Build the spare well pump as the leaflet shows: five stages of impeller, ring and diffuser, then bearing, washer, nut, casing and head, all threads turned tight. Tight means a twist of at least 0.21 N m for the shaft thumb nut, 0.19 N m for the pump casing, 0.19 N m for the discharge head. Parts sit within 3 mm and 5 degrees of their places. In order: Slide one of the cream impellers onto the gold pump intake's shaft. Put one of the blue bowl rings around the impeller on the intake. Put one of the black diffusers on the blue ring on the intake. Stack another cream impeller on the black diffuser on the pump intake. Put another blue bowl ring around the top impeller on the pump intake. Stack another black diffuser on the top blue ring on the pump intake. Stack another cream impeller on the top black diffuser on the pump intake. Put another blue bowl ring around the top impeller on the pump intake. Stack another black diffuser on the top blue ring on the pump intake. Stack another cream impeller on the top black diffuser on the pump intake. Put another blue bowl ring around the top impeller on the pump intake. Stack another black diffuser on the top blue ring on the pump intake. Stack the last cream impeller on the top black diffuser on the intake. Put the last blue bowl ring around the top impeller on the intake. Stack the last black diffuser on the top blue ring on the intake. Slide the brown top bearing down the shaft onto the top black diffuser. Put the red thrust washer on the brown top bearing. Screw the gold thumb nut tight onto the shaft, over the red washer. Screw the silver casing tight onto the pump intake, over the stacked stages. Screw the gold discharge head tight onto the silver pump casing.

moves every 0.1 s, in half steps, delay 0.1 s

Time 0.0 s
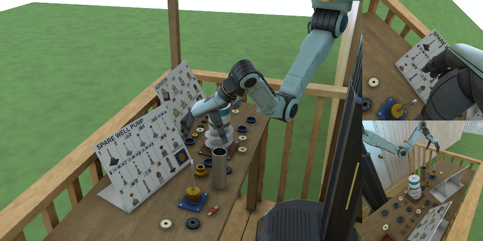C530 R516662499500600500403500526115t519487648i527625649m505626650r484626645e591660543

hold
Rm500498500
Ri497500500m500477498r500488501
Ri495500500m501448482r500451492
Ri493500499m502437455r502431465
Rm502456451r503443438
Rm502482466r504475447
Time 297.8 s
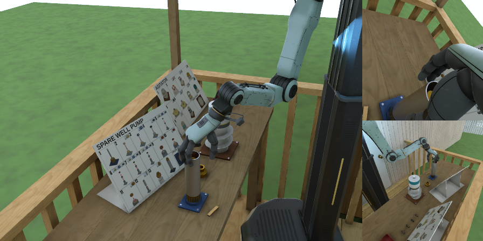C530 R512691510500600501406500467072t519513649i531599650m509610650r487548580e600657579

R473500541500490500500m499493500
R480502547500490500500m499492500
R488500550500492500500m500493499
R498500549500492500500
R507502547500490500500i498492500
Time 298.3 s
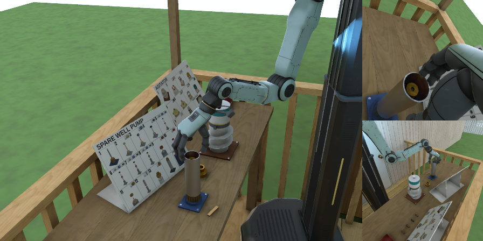C530 R506691521500600500409500458071t519513649i532606650m508600650r487548580e599657584

R517502541500490500500i499489500
R525502531500490500500i499487500
R533500518500488498500i501487500
R537500507500488498500i502488500
R539502493500488500500
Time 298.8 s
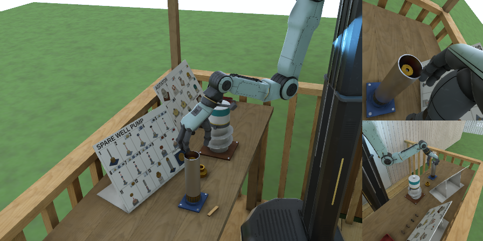C530 R511691531500600500413500450065t519513649i528595650m508599650r487548580e606660591

R542502481500486500500
R538502472500486498500i503503500
R531504466500488498500i503507501
R524504461500488498500i503509501
R519506455500486498500i502509501m502508502
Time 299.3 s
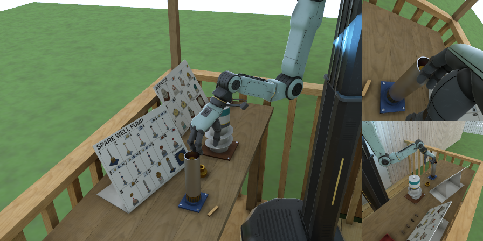C530 R519691526499600500418499443059t519513649i531593650m506590648r487548580e610660592

R510506451500486498500i500505500m503514503
R499508452500486498500i498502500m503518504
R485510459501488496500m503521504
R477510469501488496500m501521503
R467510484501490496500m500518502
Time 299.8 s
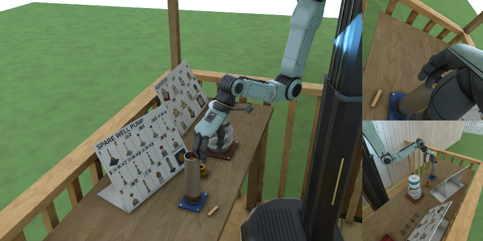C530 R521690515499600500425499434067t519513649i531599650m511599650r487548580e607660588

R463504493500490498500m499508500
R461500501500490500500m498502500
R462498505500490500500m497497500
R459500515500490500500m498491499
R457500524500492500500m499490499
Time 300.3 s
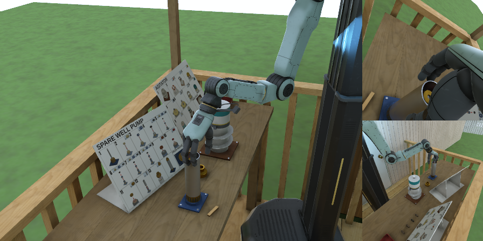C530 R511692514500600501432500426072t519513649i531599650m508609651r487548580e598657584

R461500532498492500500m500491499
R467500533500490500500m500492499
R476502515i499496500
R484502490i499493499m500499500
R505504472m500501500
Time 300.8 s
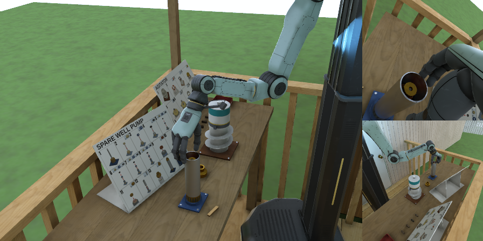C530 R501692519500600500438500422067t519513649i531601650m508597649r487548580e591655584

R520506468
R517504480i500501500m500501500
R508500494i500502501
hold
hold
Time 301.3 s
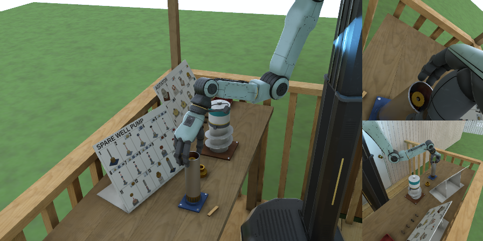C530 R504693514500600501438501422067t519513649i531599650m508599649r487548580e592655582

hold
hold
hold
R500502500
R500502500
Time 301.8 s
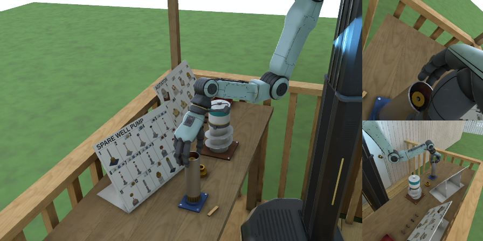C530 R504693514500600501438501422067t519513649i531599650m508599649r487548580e592655583

hold
hold
Rt500504500i500497500m500497500
Rt500505500i500495500m500495500
Rt500505500
Rt500499500i500495500m500496500
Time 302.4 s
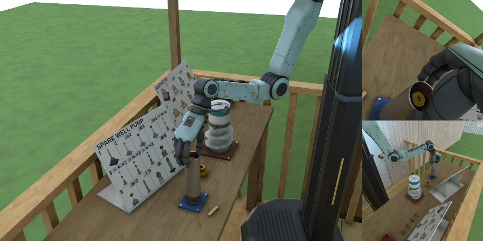C530 R504693514500600501438501422061t519516649i530596650m508596649r487548580e592655583

Rt500499500i500495500m500496500
Ri500494500m500496501
Ri500494500m500496501
Ri500494500m500495500
Rt501508500i500496499m500497499
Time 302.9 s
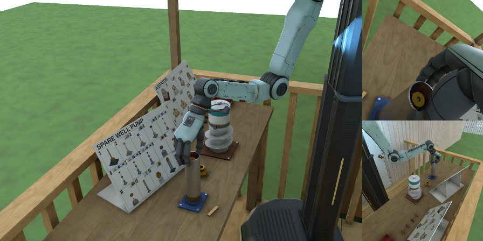C530 R504693514500600500438500422055t519515649i531588651m508589650r487548580e592655582

Rt501522497i499491498m500492497r500501497
Rt502534493i498485496m499486495r500500496
Rt503536492i498482496m499484495
R500500500500512500500t503537491i498480495m499481494r500500497
R500498500500532500500r500500497
R500498500500546502500r500500497
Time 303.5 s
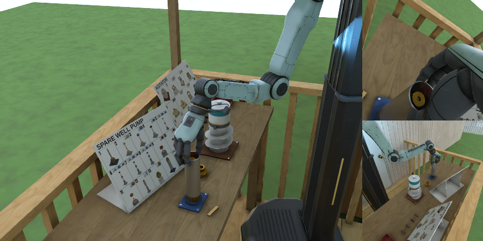C530 R504693514500600500435501424051t519518649i531587650m507589650r487548575e592655582

R500500500500550502500r500501497
R500500500500550500500r500501497
R500500500500550500500
R500500500500550500500m500481494r500501497
R502498500502550500500
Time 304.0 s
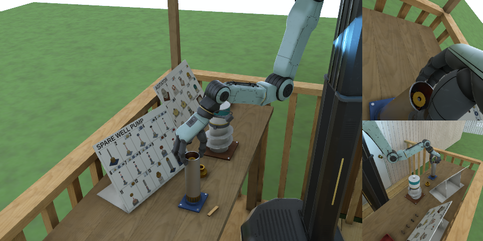C530 R504693514500600500408500461050t516519648i531587650m508589650r487549570e597656581

R501498502502550500500t508537491r500501498
R501500502500552500500
R501498502500552500500t511536491r500501499
R501498504502552500500t516536491m498479493
R501498502500494500500t520536492m498478493
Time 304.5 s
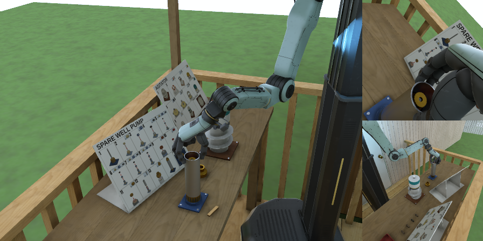C530 R504693514500600499400500506049t508520647i533585650m509591650r487551568e596654575

Rt525536492
hold
hold
hold
Rt513530494i496485496m499483495
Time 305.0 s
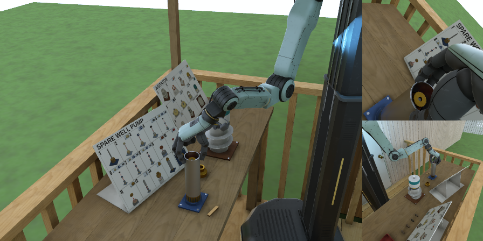C530 R504693514500600499400500501050t515519648i533586650m508590650r487551567e596654575

Rt505511499i498494499m500493499
Rt499500500i500501500m501500500
Rt500499500m500501500
Ri500501500
Rt501500500m499500500
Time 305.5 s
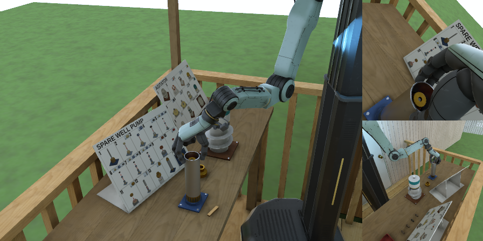C530 R504693514500600499400500502054t515517648i533588650m509593651r487551567e596654575

Rt501498500i500502500m500502500
Rt502495500i499508500m500506500r500499503
Rt503494500i499512499m500509499r500498507
Rt503493500i498512500m500509499r500497508
Rt502496500i499506500m500505499r500498507
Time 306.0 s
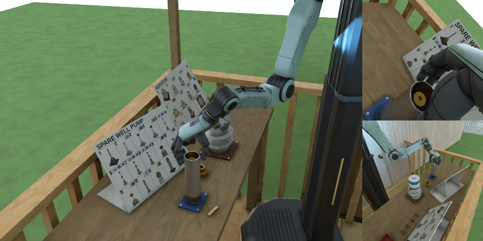C530 R504693514500600499400500503068t517512648i532598650m508600650r487550572e596654575

Rt501499500i499502500m500501500r500499505
Rm500499500
Rr500500502
R500498500
R500486500
R500470502t501500500
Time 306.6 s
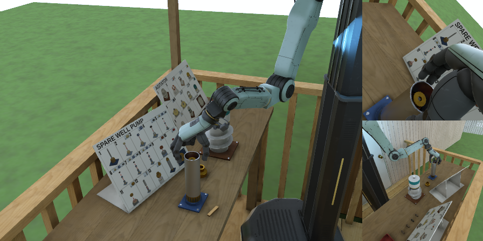C530 R504693514500600499400500503074t519510648i531602650m508603650r487548579e596654575

R500454516500498500500
R503448536500494500500
R506478559500490500500
R507518578500486498500
R508550582500484498500
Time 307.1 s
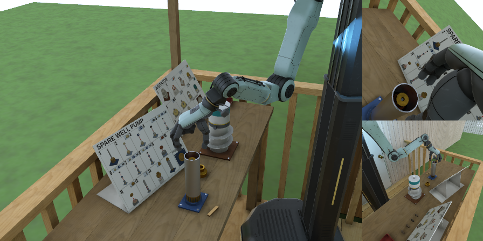C530 R505683521499600499400499499074t520510648i531602650m508603650r487548579e597656579

R510562575500484500500
R515572565500484500500
R516576560500484500500
R519578558500484500500
R521576557500484500500
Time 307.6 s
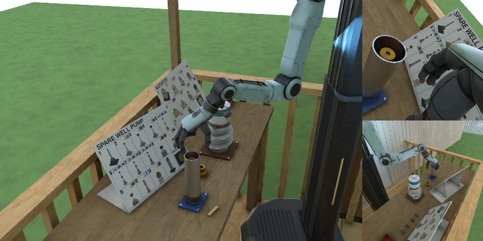C530 R508703542501600499402500481074t520510648i531602650m508603650r487548579e612661595

R523574557500486502500
R523574555501486502500
R519580542502488500500
R512580526502492500500
R505566512
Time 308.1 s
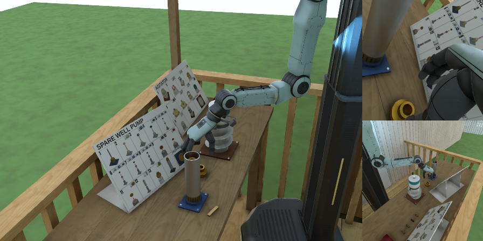C530 R514722555500600500405500469074t520510648i531602650m508603650r487548579e621662600

R503546505
R501522502
hold
R500500500
hold
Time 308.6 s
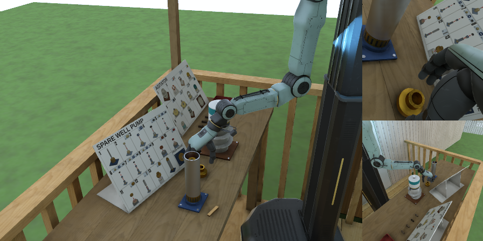C530 R514732557500600500405500468074t520510648i531602650m508603650r487548579e621662600

hold
R496510499
R494524499
R496536501
R498542501
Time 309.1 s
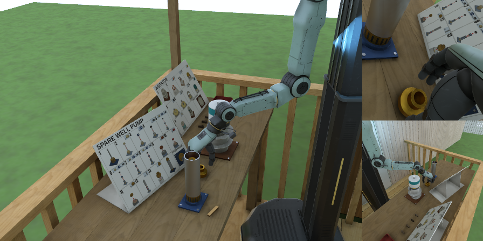C530 R514736557500600500405500468074t520510648i531602650m508603650r487548579e620662600

R498536500
R500524500
hold
R502502500
R500500500
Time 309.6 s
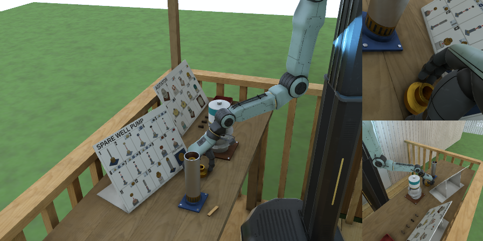C530 R513743557500600500405500468074t520510648i531602650m508603650r487548579e618662599

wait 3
Rt500504500i500496500m500497500
Rt500506500i500494500m500495500
Rm500495500
Rt500505500i500495500m500495500
Rt500504500i500495500m500495500
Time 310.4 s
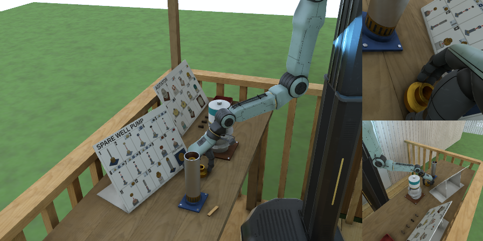C530 R513743557500600500405500468063t520515648i531597650m508597650r487548579e618662599

Rt500504500i500495500m500495500
Rt500499500i500495500m500495500
Ri500495500m500495500
Ri500495500m500499500
Rt500512499m500495499r500500499
Rt501526496i499490498m500490497r500500497
Rt503537492i498484496m499484495r500500496
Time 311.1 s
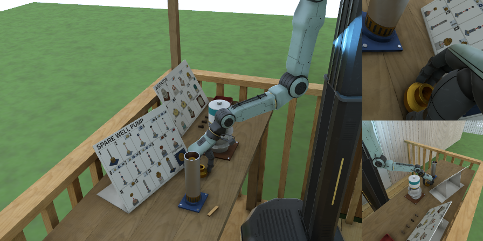C530 R513743557500600500405500468054t520517648i531589650m508590650r487548579e618662599

R500496500r500500496
R500486500t503536491i498481496m499481495r500500497
R499468498500498500500r500500497
R498442493500496500500r500501497
R498420485500494500500
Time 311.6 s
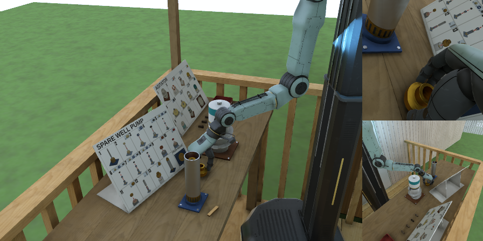C530 R513740557500600500405500467050t520520649i531588650m507589650r487548574e619662599

R494410474500488500500m500482494r500501497
R491408463500484500500
R486408455498482500500r500501497
R489408454499480498500
R490404456500478498500
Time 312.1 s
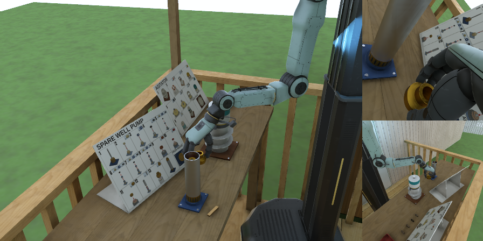C530 R512717549499600500410500457050t520520649i531588650m508589650r487550569e617662598

R491402463500476500500r500502499
R491402469500476500500
R494404466498476500500
R491408454499474498500
R486418441500474498500
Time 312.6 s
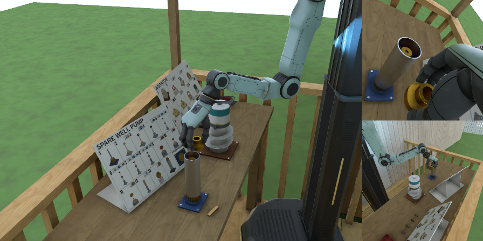C530 R509692539499600500421499438050t520520649i531588650m508589650r487552567e606660594

R481434425500474500500
R479460419500476500500
R479488419500478500500
R483512434498482500500
R490526465498490500500
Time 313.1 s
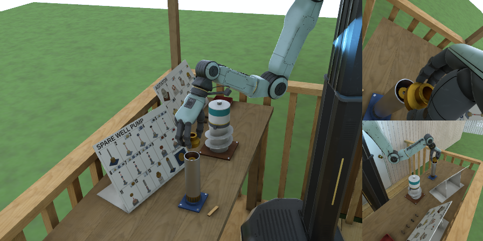C530 R505679519500600501438501422050t520520649i531588650m508589650r487552567e590654583

R499526489
hold
R501500502
hold
hold
